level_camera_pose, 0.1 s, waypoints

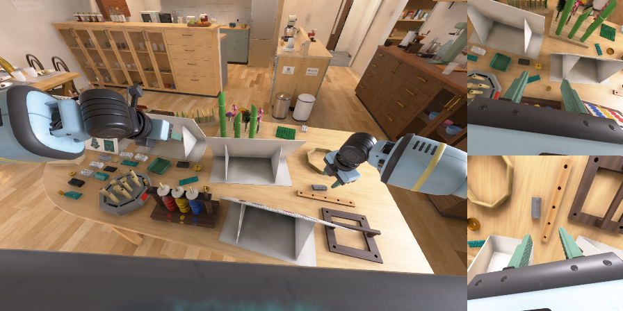R 384 509 372, 13 97 19, 26 15 -95, 50. L -208 309 392, 12 75 65, 98 0 -18, 60. Base. Head 3 45. Camera 671, 0 71 70, 100 0 0
R596627343513597519526515405050 L448577348512575565598500482060 B500500500 E500500

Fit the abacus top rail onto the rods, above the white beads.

R606644343502600502483502401050 L448577348511575565598500482060 E500499
